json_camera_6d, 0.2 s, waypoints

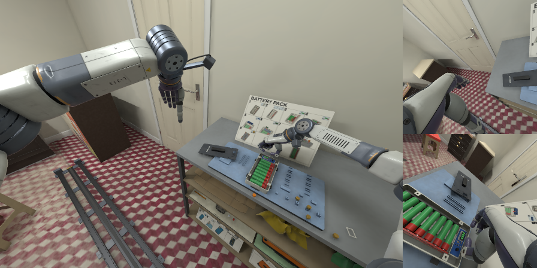R 351 104 714, 0 81 58, -80 -35 49, 14, tips 17 26 107, 17 68 108, 6 43 74, -10 41 65, -21 40 59. L -83 -82 490, 0 81 58, 23 57 -79, 96, tips 15 12 123, 21 -106 124, 4 -106 125, -13 -107 122, -28 -104 102. Base. Camera 560, 0 -81 -58
{"right": {"position": [0.351, 0.104, 0.714], "rotation": [-0.606, 0.466, -0.645, -0.796, -0.351, 0.494], "gripper": 0.014, "thumb": [0.017, 0.026, 0.107], "index": [0.017, 0.068, 0.108], "middle": [0.006, 0.043, 0.074], "ring": [-0.010, 0.041, 0.065], "little": [-0.021, 0.040, 0.059]}, "left": {"position": [-0.083, -0.082, 0.490], "rotation": [0.974, -0.132, 0.184, 0.226, 0.568, -0.792], "gripper": 0.096, "thumb": [0.015, 0.012, 0.123], "index": [0.021, -0.106, 0.124], "middle": [0.004, -0.106, 0.125], "ring": [-0.013, -0.107, 0.122], "little": [-0.028, -0.104, 0.102]}, "base": [0.000, 0.000, 0.000]}

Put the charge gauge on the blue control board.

{"right": {"position": [0.351, 0.104, 0.715], "rotation": [-0.606, 0.466, -0.645, -0.795, -0.351, 0.494], "gripper": 0.014, "thumb": [0.017, 0.026, 0.107], "index": [0.017, 0.068, 0.108], "middle": [0.006, 0.043, 0.075], "ring": [-0.010, 0.041, 0.065], "little": [-0.021, 0.039, 0.060]}, "left": {"position": [-0.083, -0.082, 0.490], "rotation": [0.974, -0.132, 0.184, 0.226, 0.568, -0.792], "gripper": 0.096, "thumb": [0.015, 0.012, 0.123], "index": [0.021, -0.106, 0.124], "middle": [0.004, -0.106, 0.125], "ring": [-0.013, -0.107, 0.122], "little": [-0.028, -0.104, 0.102]}, "base": [0.000, 0.000, 0.000]}
